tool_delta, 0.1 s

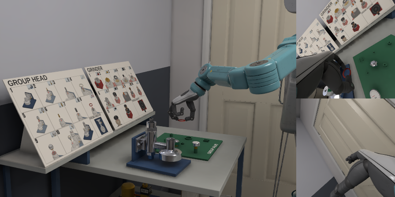R 793 122 1955, -94 1 34, 31 -32 89, 96, tips 15 -12 123, 21 106 124, 4 106 125. L 137 342 1316, 0 100 0, 99 0 -16, 14, tips 18 -26 107, 18 -66 108, 6 -45 65. Base. Camera 485, 0 19 98, 100 -1 0

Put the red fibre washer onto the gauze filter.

R500500500 L462466480500500500486t500498498i501505498m500500500 B500500500
